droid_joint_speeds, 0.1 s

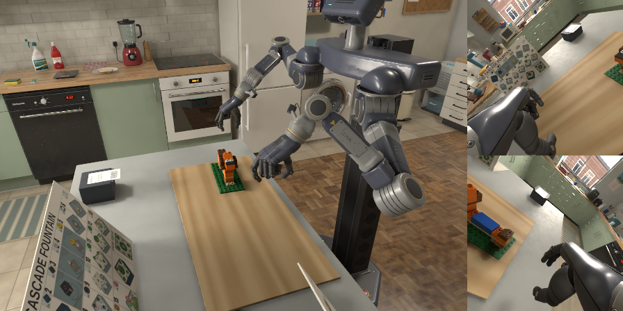R joints 88 102 -98 128 63 -52 58, 402 -300 132, 0 0 -100, 100 -8 0, 51, tips 15 14 124, 24 80 126, 6 79 125, -10 40 66, -21 39 59. L joints 64 66 -56 120 59 -100 31, 443 258 202, 0 0 -100, -100 8 0, 39, tips 15 -10 116, 15 -84 117, 6 -43 75, -10 -40 66, -21 -39 60. Torso joints 566. Base. Camera 767 972 699, -25 -84 -47, -95 30 -3

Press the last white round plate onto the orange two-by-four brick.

done
